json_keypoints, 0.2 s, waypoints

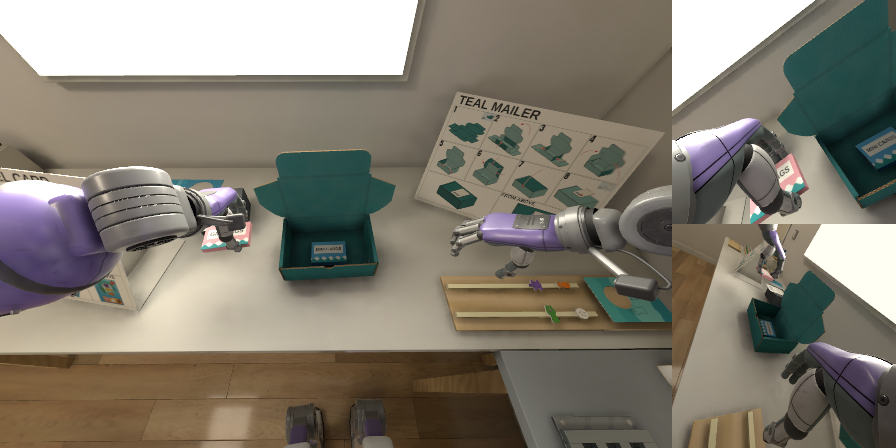R 331 -292 940, 0 0 -100, 65 76 0, 68, tips 15 5 125, 21 88 125, 4 88 125, -12 89 122. L 414 170 963, 1 0 -100, -100 -5 -1, 49, tips 15 -14 124, 21 -78 125, 4 -78 125, -13 -77 121. Base. Camera 150 -5 1328, 59 -4 -80, -7 -100 0
{"right": {"points": [330.8, -291.9, 1059.6, 302.0, -325.8, 939.7, 359.2, -258.7, 939.4], "thumb": [15.3, 5.0, 124.5], "index": [21.0, 88.2, 125.2], "middle": [4.0, 88.1, 125.2], "ring": [-12.2, 88.8, 121.8]}, "left": {"points": [412.5, 170.7, 1082.6, 378.9, 168.5, 962.3, 448.1, 172.2, 962.9], "thumb": [14.9, -13.6, 124.2], "index": [21.1, -77.6, 125.3], "middle": [4.0, -78.1, 125.5], "ring": [-12.8, -77.2, 121.0]}, "base": [0.0, 0.0, 0.000]}

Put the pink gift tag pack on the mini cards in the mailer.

{"right": {"points": [331.5, -292.2, 1059.6, 302.6, -326.3, 939.8, 360.1, -258.8, 939.5], "thumb": [15.3, 4.9, 124.5], "index": [20.9, 88.7, 125.2], "middle": [4.0, 87.8, 125.2], "ring": [-12.2, 89.0, 121.8]}, "left": {"points": [404.3, 127.7, 1071.6, 377.1, 126.7, 951.6, 431.9, 128.7, 951.7], "thumb": [14.8, -29.5, 122.2], "index": [20.8, -68.6, 124.2], "middle": [4.1, -73.8, 124.7], "ring": [-12.6, -74.2, 120.9]}, "base": [-0.2, 0.0, 0.000]}
